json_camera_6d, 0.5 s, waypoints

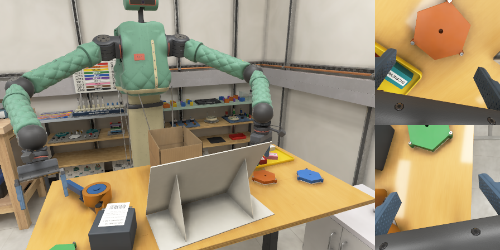R -458 239 773, 29 94 -15, -84 18 -50, 110. L 324 148 1073, 4 95 30, -71 23 -66, 110. Base. Camera 570, -3 -95 -30
{"right": {"position": [-0.458, 0.239, 0.773], "rotation": [0.449, -0.273, -0.851, -0.844, 0.184, -0.504], "gripper": 0.110}, "left": {"position": [0.324, 0.148, 1.073], "rotation": [0.700, 0.190, -0.688, -0.713, 0.234, -0.661], "gripper": 0.110}, "base": [0.000, 0.000, 0.000]}

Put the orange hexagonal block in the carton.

{"right": {"position": [-0.458, 0.241, 0.772], "rotation": [0.448, -0.273, -0.851, -0.844, 0.186, -0.504], "gripper": 0.110}, "left": {"position": [0.346, 0.223, 1.077], "rotation": [0.700, 0.189, -0.689, -0.713, 0.234, -0.661], "gripper": 0.110}, "base": [0.000, 0.000, 0.000]}
